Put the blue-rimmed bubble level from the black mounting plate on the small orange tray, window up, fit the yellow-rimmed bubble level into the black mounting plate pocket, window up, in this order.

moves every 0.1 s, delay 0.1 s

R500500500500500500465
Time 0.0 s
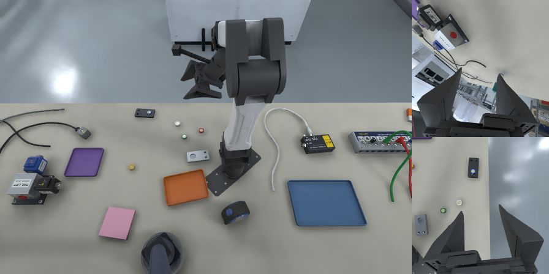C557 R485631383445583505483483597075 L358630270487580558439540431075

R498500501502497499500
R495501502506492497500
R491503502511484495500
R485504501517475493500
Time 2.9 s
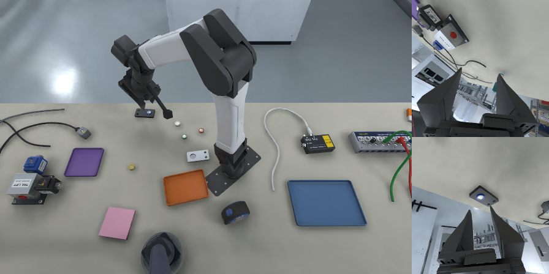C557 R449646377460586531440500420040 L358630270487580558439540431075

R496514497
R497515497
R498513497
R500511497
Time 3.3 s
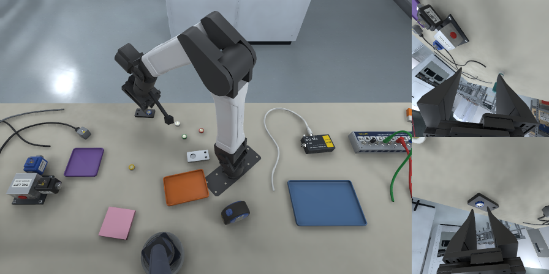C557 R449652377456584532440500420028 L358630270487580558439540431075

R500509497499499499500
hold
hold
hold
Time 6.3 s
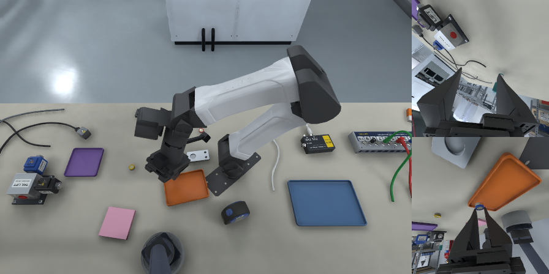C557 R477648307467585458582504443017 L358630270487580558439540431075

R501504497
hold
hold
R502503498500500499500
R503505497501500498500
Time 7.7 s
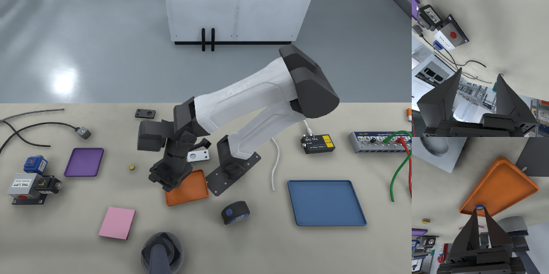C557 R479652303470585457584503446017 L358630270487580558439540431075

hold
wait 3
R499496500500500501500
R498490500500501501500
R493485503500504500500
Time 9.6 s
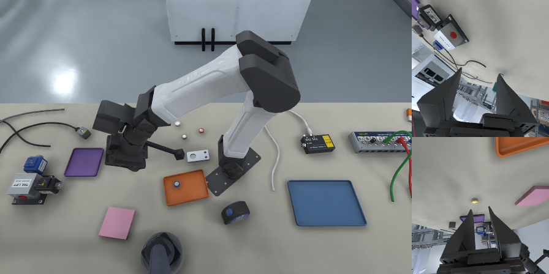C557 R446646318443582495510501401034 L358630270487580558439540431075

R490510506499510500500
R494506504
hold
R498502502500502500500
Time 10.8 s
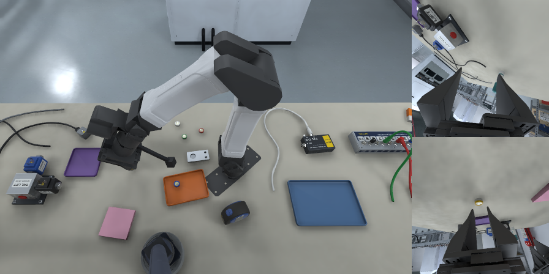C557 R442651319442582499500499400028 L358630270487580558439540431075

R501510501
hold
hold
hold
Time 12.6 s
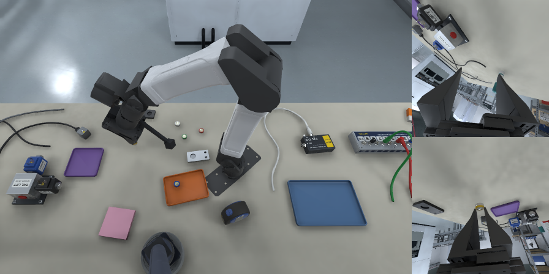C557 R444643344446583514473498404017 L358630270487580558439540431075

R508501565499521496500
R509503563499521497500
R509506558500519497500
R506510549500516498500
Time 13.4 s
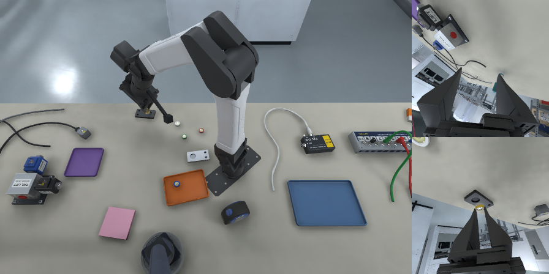C557 R449648375458585530441500419017 L358630270487580558439540431075

hold
hold
hold
R505509502
R507512503499502498500
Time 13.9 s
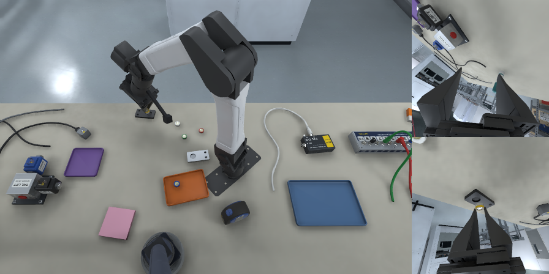C557 R449649376458585531441500419017 L358630270487580558439540431075

R506513503498502498500
R504511502
hold
hold
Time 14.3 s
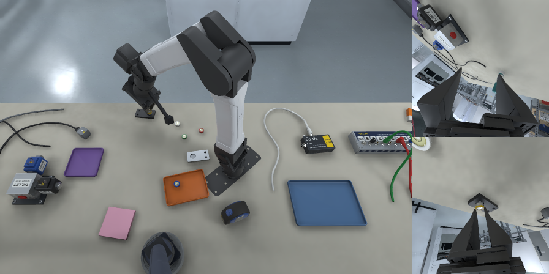C557 R450651376459586530440500420017 L358630270487580558439540431075

R502505501
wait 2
R501506500
hold
R501507501
R501508501
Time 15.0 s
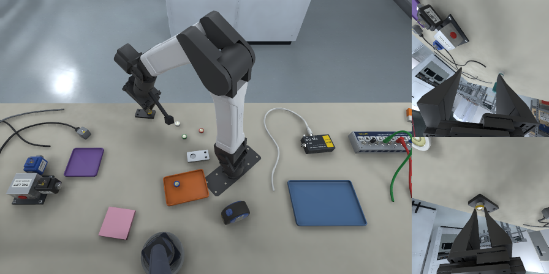C557 R450651376459586531440500420017 L358630270487580558439540431075

R501509500
R501508500500501500500
R501509501
R502510501
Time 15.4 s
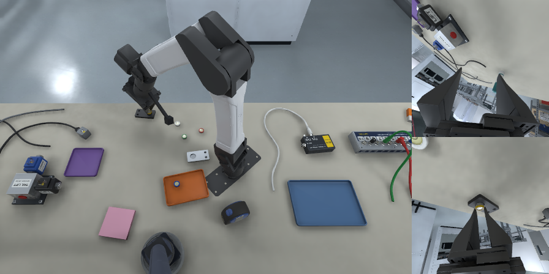C557 R449652377458585531439500420017 L358630270487580558439540431075

hold
hold
hold
R501503500500500500510
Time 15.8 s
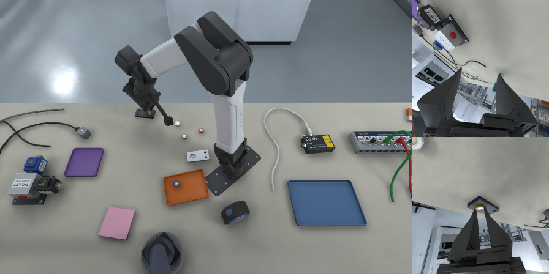C557 R449653377459586531439500420017 L358630270487580558439540431075

R499500500500500500509
hold
R500499501
R499494501
R499487501501500501540
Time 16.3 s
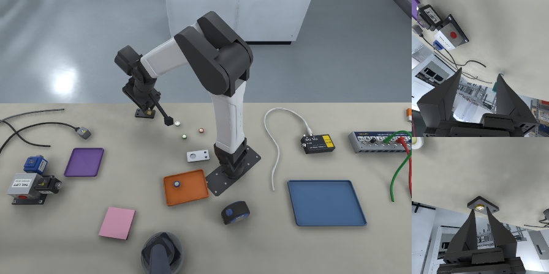C557 R449653377458586531440500420026 L358630270487580558439540431075

R502476499502500502540
R506466496503500503540
R513458490503499504523
R517457486503499504500
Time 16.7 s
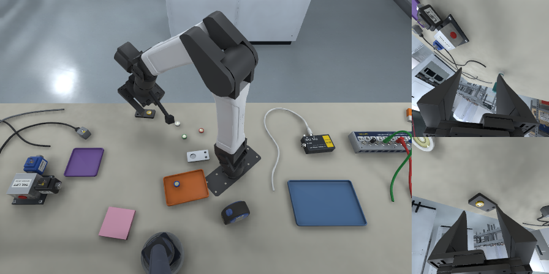C557 R451646375458585531440500420075 L358630270487580558439540431075

R515461487503499505500
R510470492503499504500
R506483494
hold
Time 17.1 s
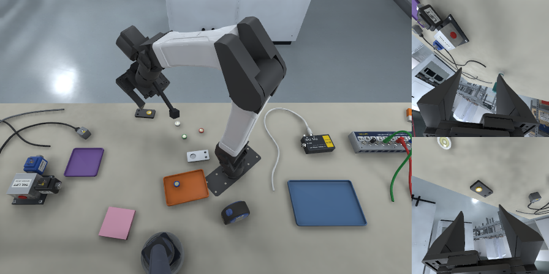C557 R455633372453581535440500420075 L358630270487580558439540431075

hold
hold
hold
hold
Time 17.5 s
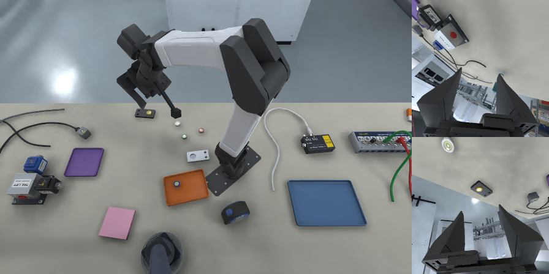C557 R456633371454582534440500420075 L358630270487580558439540431075

hold
hold
hold
hold
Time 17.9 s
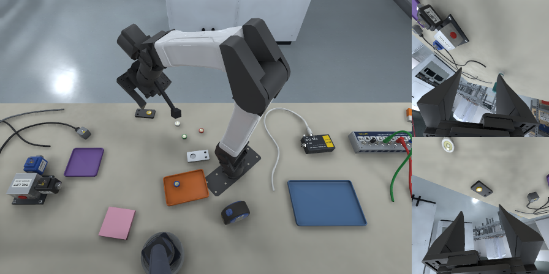C557 R456633371454582534440500420075 L358630270487580558439540431075

hold
hold
hold
hold
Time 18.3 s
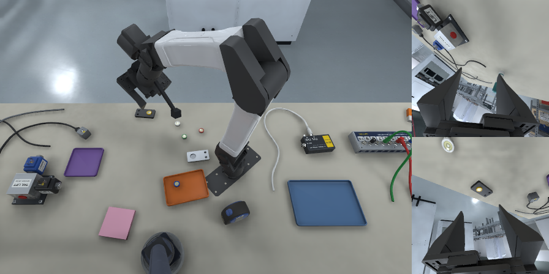C557 R456633371454582534440500420075 L358630270487580558439540431075

done
